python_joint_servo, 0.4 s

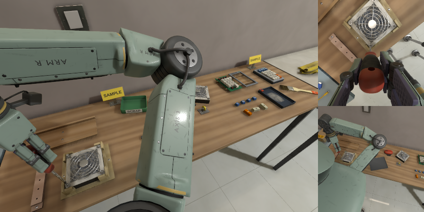R joints 36 111 -59 125 -54 100 137, 484 183 212, 1 0 -100, -62 -79 -1, 31. Torso joints 605. Base. Head -20 44. Camera 233 -28 539, 68 -25 -70, -34 -94 0
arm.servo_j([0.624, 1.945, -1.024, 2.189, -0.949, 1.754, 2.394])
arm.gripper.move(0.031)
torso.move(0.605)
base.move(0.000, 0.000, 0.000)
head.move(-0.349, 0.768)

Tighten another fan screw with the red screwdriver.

arm.servo_j([0.558, 1.860, -1.000, 2.178, -0.993, 1.838, 1.487])
arm.gripper.move(0.022)
